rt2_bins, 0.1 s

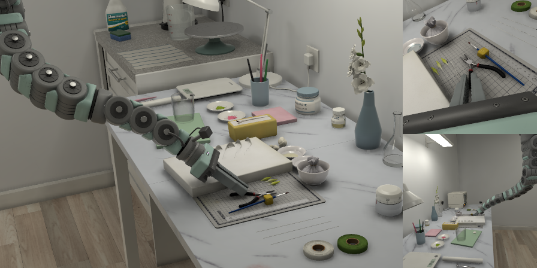R 610 -363 21, 68 -36 -64, -47 -88 0, 8. Base. Camera 42 -1822 829, 28 88 -38, 94 -33 -7

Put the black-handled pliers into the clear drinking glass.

0 128 128 132 128 127 127 255 128 128 128
